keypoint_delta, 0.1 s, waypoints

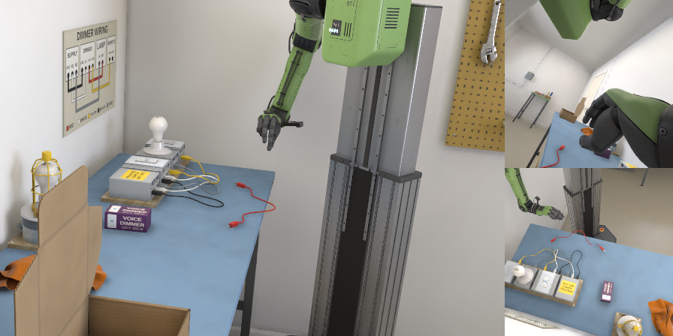R 96 526 1970, -11 63 -77, -25 -77 -59, 22, tips 15 28 124, 24 65 125, 6 65 125, -10 40 66. Base. Camera 701, 3 30 95, 100 -9 0

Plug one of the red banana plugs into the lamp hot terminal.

R468511501513533542512539523t500500500i500499500m500500500r500500499
